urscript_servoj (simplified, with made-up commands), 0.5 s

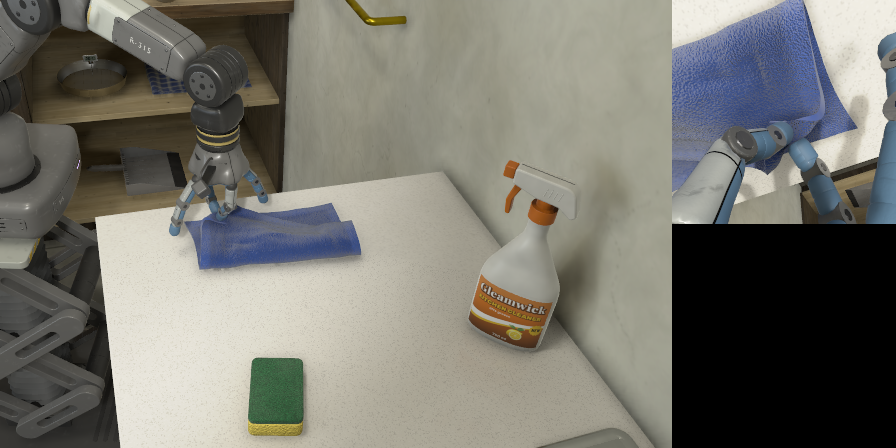R joints 26 36 71 0 73 -151, 432 -198 969, 0 1 -100, -57 82 1, 1, tips 0 -1 123, 76 0 122, 0 14 122, -75 0 122. Torso joints 174. Camera 523 -1038 1629, 8 78 -62, 100 -4 8
servoj([0.4521, 0.6293, 1.2467, 0.0047, 1.2682, -2.6311])
rq_move(252)
set_thumb([0.000, -0.001, 0.123])
set_index([0.076, 0.000, 0.122])
set_middle([0.000, 0.014, 0.122])
set_ring([-0.075, 0.000, 0.122])
set_torso([0.174])

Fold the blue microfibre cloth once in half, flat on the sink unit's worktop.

servoj([0.4432, 0.5346, 1.4330, 0.0020, 1.1761, -2.9012])
rq_move(255)
set_thumb([0.000, 0.010, 0.115])
set_middle([0.000, -0.004, 0.112])
